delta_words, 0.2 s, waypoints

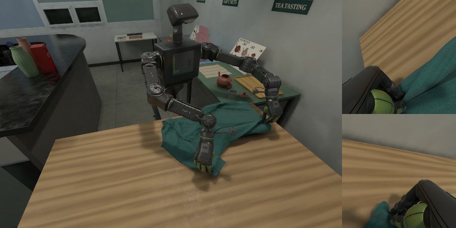R 155 636 385, 15 98 -11, -43 -4 -90, 0, tips 15 37 126, 21 52 126, 4 52 126, -13 47 122, -28 49 109. L 535 606 675, -4 99 16, -25 -17 95, 0, tips 13 -38 125, 18 -52 126, 4 -50 126, -12 -47 122, -28 -49 110. Base. Camera 1488, -2 63 78, 100 3 0

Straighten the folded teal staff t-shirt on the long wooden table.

R right 0t500514496i499491497m500496498r500500500l500500500 L left 1 up 1 away 1 tipaway 0t504475490i502515494m501507497r500500500l500500500 B500500500
